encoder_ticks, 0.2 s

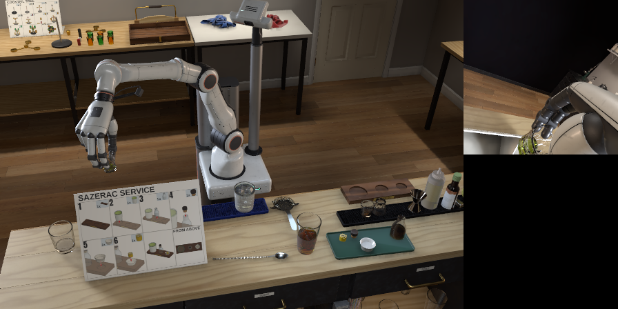R joints 62 14 62 7 82 -61, 470 -490 352, 16 0 -99, 89 -43 15, 39, tips 22 34 176, 34 94 178, 9 95 178, -15 61 79, -31 60 72. Torso joints 578. Base. Camera 1838 -347 1305, -80 17 -58, 20 98 0
2753,2205,2758,2123,2978,1357,39,22,34,176,34,94,178,9,95,178,-15,61,79,-31,60,72,578,0,0,2048

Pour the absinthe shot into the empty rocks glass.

2814,2277,2692,2148,3013,1290,25,24,49,173,32,87,176,9,87,175,-15,61,79,-31,59,73,578,0,0,2048
